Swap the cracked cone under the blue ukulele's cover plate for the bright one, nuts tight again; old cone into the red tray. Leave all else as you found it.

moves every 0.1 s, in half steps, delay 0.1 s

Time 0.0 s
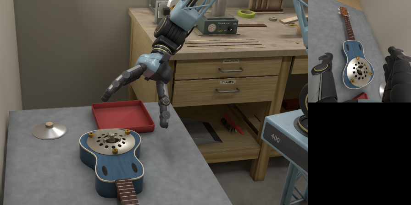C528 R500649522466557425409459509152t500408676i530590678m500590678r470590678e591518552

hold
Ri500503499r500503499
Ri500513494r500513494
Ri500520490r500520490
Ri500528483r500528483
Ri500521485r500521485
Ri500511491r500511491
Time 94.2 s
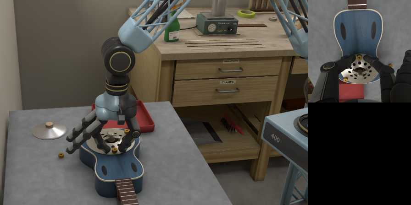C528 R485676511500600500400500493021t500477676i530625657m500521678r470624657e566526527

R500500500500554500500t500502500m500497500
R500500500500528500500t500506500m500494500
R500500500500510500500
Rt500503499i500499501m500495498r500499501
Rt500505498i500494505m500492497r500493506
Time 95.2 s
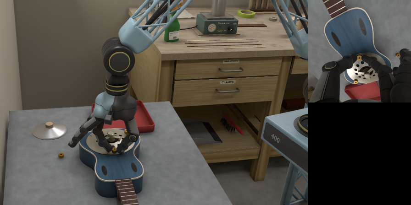C528 R485676511500600500401500516011t500481676i530614665m500516678r470614666e566525523

R500500500500414500500i500492505r500492505
R500500500501408502500i500493504r500494504
R500500500501406502500i500493504r500494504
R500500500500406500500
R500500500500406500500i500496502r500498501e495510545
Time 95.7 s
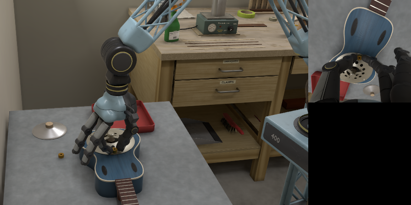C528 R485676511500600500419500442011t500481676i530603672m500516678r470604673e566526531

R500500500500406500500
R500500500500406500500
R500500500500406500500
R500500500501406502500
R500502500501406502500m500493497r500499500e496516549
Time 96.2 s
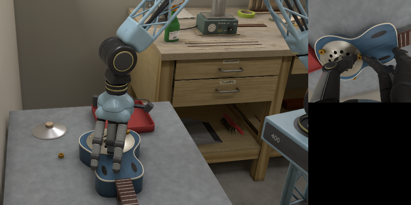C528 R485676511500600500490500400011t500481676i530600673m500516678r470602673e565529542

R500502500500408500500
R500500500500408500500
R500500500500408500500r500499501
R502500499500416500500
R500500500500430500500t500503499m500494498r500499500
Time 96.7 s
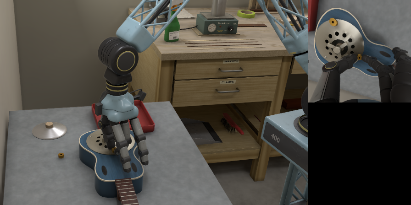C528 R485676511500600500567500426011t500482676i530600674m500516678r470601673e564534554

R500502500500444500500t500501500m500498500
R499502498500452500500t500499500m500501500r500501499
R500502500500462500500
R502502499498470501500t500502499i500524484m500497499r500524484
R502502499498474501500t500505499i500521487m500492498r500520487
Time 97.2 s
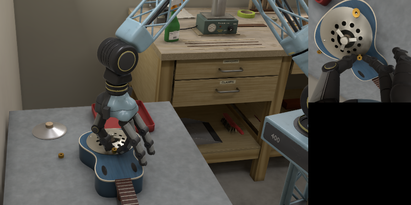C528 R485677511500600500593500464014t500480676i530601673m500517678r470602673e563538561

R500502500500476500500t500506498i500507495m500491497r500507496e499512519
R500502500500478500500r500493505
R500500500500482500500i500492506
R500500500500488500500i500492505r500493505
Ri500492505r500493504
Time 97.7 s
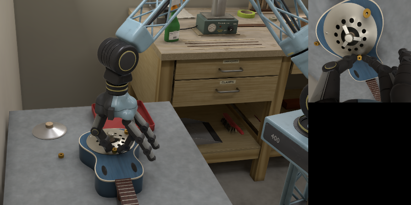C528 R485677511500600500598500483011t500481676i530612667m500516678r470611667e562540565

Ri500493504
Ri500493504r500496502
Rr500495503
R500498500
hold
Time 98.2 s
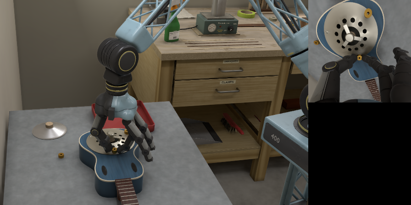C528 R485677511500600500599500484011t500481676i530601673m500516678r470603672e562540565

R500496500
R500494500
hold
hold
hold
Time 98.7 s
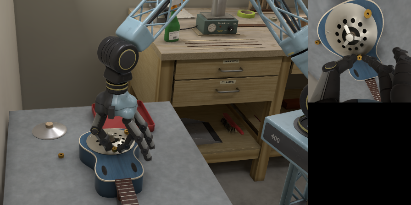C528 R485676511500600500599500484011t500481676i530601673m500516678r470601674e563540565

R502494499
R502488499500504500500
R507482502500524500500
R514480507500546500500
R523476510500572500500
R530476513499592498500
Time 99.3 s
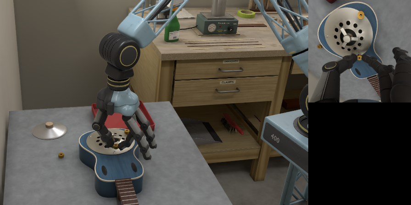C528 R486673512500600500595500468011t500481676i530601673m500516678r470601674e566536562

R530476513499602498500
R530478513499602498500e541456452
R531480515500602500500e541460452
R531482517501602498500e539462453
R533482514499602498500e539466451
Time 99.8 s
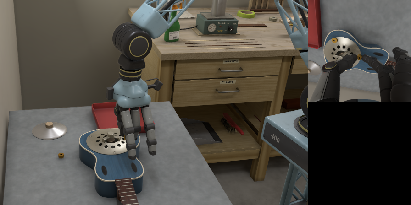C528 R494667515499600500535500406011t500481676i530601673m500516678r470601674e577524550

R530484513499602498500e538470455
R531486515499602498500e536474457
R531488515501602498500e533478460
R531490515501602498500
R532494512499602498500
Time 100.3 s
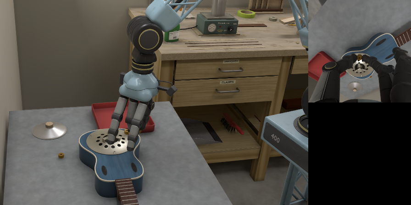C528 R502663519500600500446500416011t500481676i530601673m500516678r470601674e587516538

R530496513500602500500
R531500515500600500500
R528502513500598500500
R530506513499596498500
R528512513499596498500
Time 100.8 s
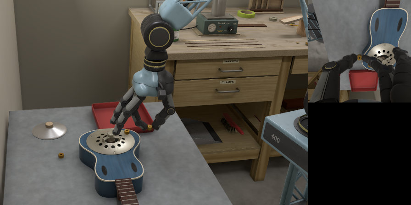C528 R510662522500600500400500491011t500481676i530601673m500516678r470601674e594513529

R528518513500594500500
R528526513500594500500e500498494
R528538513500594500500
R526558514499588498500
R523582510499578498500
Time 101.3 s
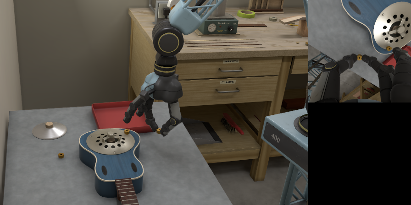C528 R518668526500600500428500569011t500481676i530601673m500516678r470601674e594512526

R519592508500562500500
R511584503501534502500
R504560501501512502500
R500534500
R500516500
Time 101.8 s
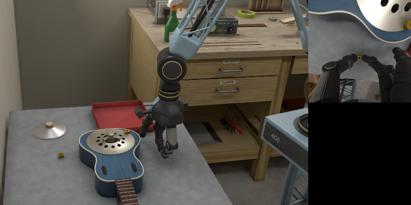C528 R522688527500600500465500594011t500481676i530601673m500516678r470601674e579518527

hold
hold
hold
hold
R500502500
R500504500
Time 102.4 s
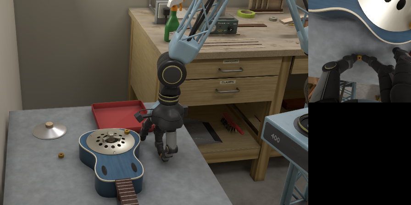C528 R522690527500600500465500594011t500481676i530601673m500516678r470601674e577519527

R498504501
R498504501
R500504500
R500504500
R500500500
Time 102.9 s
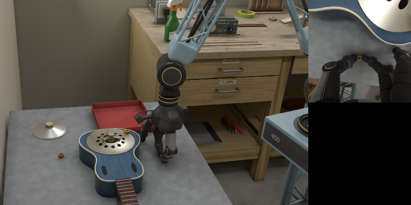C528 R522691527500600500465500594011t500481676i530601673m500516678r470601674e576520527

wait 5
Rm500493498r500499500
Rt500502499m500497499
Rt500499500m500499500r500501500
Rm500501500r500501500
Rt500499500
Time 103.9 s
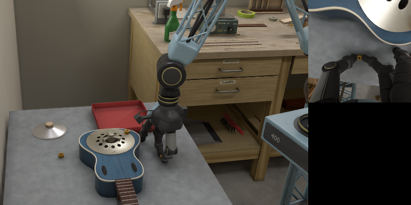C528 R522691527500600500465500594012t500480676i530601673m500516678r470601674e576520527

Rt500499500m500501500
Rt500498500m500502500
Rt500494500i500503498m500507500r500503498
Rt500493500i500513492m500508500r500513492
Rt500493500i500518489m500507500r500515490
Rt500494500i500517488m500505500r500515490
